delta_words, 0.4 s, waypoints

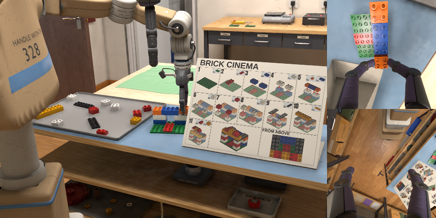R -33 184 825, 0 100 0, -6 0 100, 126, tips 0 -74 146, 0 74 147. L 49 522 1381, 0 100 0, 19 0 98, 25, tips 0 21 145, 0 -21 146. Base. Camera 594, -2 36 93, 100 5 0

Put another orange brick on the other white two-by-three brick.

L left 4 down 2 away 2 tipaway 0 close 15t500471485i500542475 B500500500
